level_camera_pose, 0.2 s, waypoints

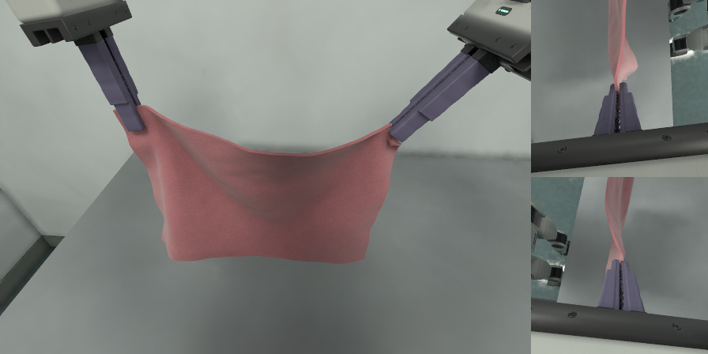R 190 183 325, -53 85 4, 6 -1 100, 3. L -191 181 348, 13 99 0, -6 1 -100, 3. Base. Head 0 40. Camera 740, 0 64 77, 100 0 0
R547546331447585504506499600003 L452545337513599500494501400003 B500500500 E500500

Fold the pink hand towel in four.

R547546332447585503506500600000 L452546338514599499493500400000 B543500510
